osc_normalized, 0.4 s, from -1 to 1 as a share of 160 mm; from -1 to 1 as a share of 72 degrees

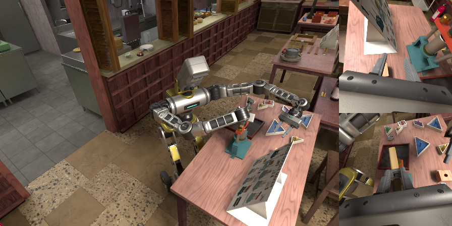R 377 203 265, -46 63 -62, 81 59 0, 25. L 520 346 187, 11 -76 -65, -99 -15 1, 43. Base. Camera 1043 -550 1009, -74 31 -60, 42 90 -6

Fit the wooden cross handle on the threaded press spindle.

[0.001, 0.004, -0.058, 0.000, 0.000, 0.000, 1.00, 0.000, 0.000, 0.000, 0.000, 0.000, 0.000, 0.22, 0.000, 0.000, 0.000]
